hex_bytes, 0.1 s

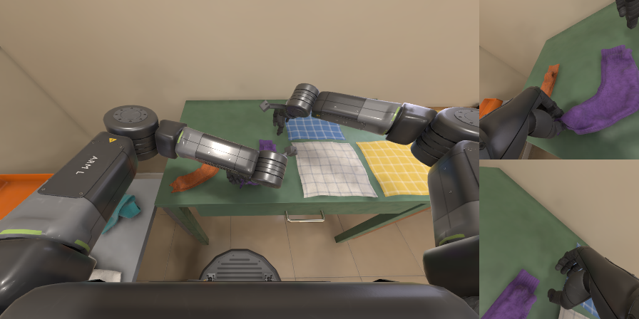R 155 467 514, 0 100 0, -5 0 100, 38, tips 15 20 125, 21 74 125, 4 74 125, -13 74 122, -28 76 109. L 15 504 298, 0 100 0, 60 0 -80, 0, tips 12 -37 126, 21 -49 125, 1 -50 127, -13 -47 122, -28 -49 109. Base. Head 0 52. Camera 1415, 0 80 60, 100 0 0

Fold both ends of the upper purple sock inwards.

80080080080080080099F80080080080080080080080080080080080080080080084F7FB7B98057F77D0FFF800800800800800800800800800800800800800800800800800800800800
